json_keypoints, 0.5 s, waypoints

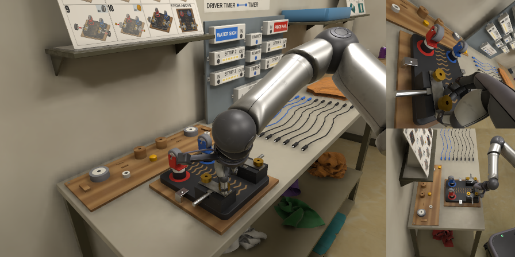R 399 -203 78, 0 0 -100, 35 -94 0, 28, tips 12 19 104, 19 59 106, 5 60 105, -8 35 49. Base. Camera 247 249 426, 40 -82 -40, -91 -42 -5
{"arm": {"points": [398.4, -203.0, 197.5, 390.5, -180.8, 77.4, 407.3, -225.9, 77.6], "thumb": [12.1, 18.7, 103.9], "index": [19.4, 59.2, 105.6], "middle": [5.1, 59.5, 105.5], "ring": [-8.4, 35.0, 49.1]}, "base": [0.0, 0.0, 0.000]}

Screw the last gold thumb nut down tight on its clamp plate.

{"arm": {"points": [398.5, -203.4, 196.8, 374.6, -197.6, 76.8, 421.7, -209.0, 76.7], "thumb": [12.2, 18.2, 104.0], "index": [19.3, 59.8, 105.6], "middle": [5.1, 59.9, 105.5], "ring": [-8.4, 33.4, 55.6]}}
